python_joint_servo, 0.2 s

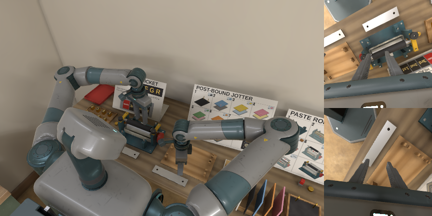R joints 102 30 -109 135 -92 74 -11, 413 -104 77, 0 0 -100, 91 41 0, 56. L joints 94 39 -83 118 -83 96 -117, 521 164 174, 0 0 -100, 28 96 0, 46. Torso joints 668. Base. Camera -123 -306 992, 64 35 -68, 46 -89 -2
right.servo_j([1.778, 0.518, -1.898, 2.349, -1.600, 1.289, -0.189])
right.gripper.move(0.056)
left.servo_j([1.641, 0.689, -1.455, 2.055, -1.449, 1.684, -2.048])
left.gripper.move(0.046)
torso.move(0.668)
base.move(0.000, 0.000, 0.000)

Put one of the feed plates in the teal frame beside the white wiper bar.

right.servo_j([1.761, 0.431, -1.893, 2.359, -1.619, 1.280, 0.210])
left.servo_j([1.655, 0.872, -1.440, 2.077, -1.429, 1.712, -2.119])
